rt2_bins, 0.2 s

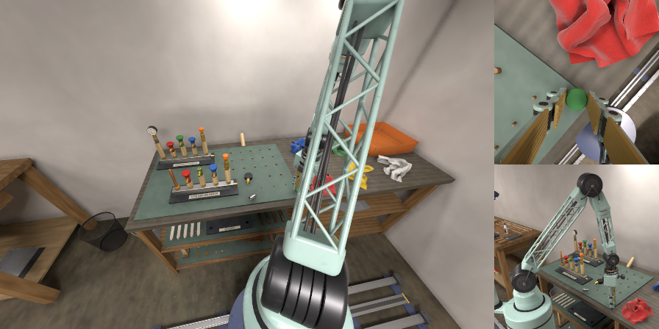R 254 -495 44, 0 0 -100, -100 10 0, 41. Base. Head -45 41. Camera 39 150 766, 53 -53 -66, -71 -70 0

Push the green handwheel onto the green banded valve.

0 128 128 130 128 128 128 209 128 128 128 128 128
